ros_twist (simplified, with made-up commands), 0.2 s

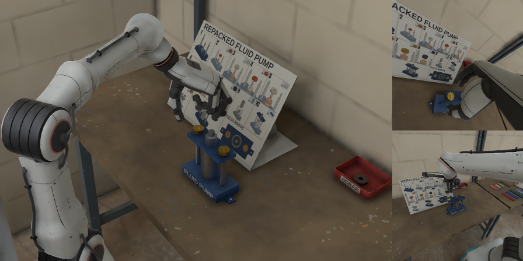R 504 200 202, 1 1 -100, 94 -35 0, 70, tips 21 20 177, 34 111 178, 9 112 178, -14 57 94, -30 55 85. Base. Camera -153 -884 1104, 41 68 -60, 86 -52 0

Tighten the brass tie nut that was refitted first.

twist: {linear: {x: -0.047, y: 0.029, z: 0.130}, angular: {x: -0.02, y: 0.01, z: 0.71}}
gripper: {position: 0.070}
thumb: {thumb_x: 0.000, thumb_y: 0.000, thumb_z: 0.000}
index: {index_x: 0.000, index_y: 0.000, index_z: 0.000}
middle: {middle_x: 0.000, middle_y: 0.000, middle_z: 0.000}
ring: {ring_x: 0.000, ring_y: 0.000, ring_z: 0.000}
little: {little_x: 0.000, little_y: 0.000, little_z: 0.000}
cmd_vel: {linear: {x: 0.000, y: 0.000}, angular: {z: 0.00}}
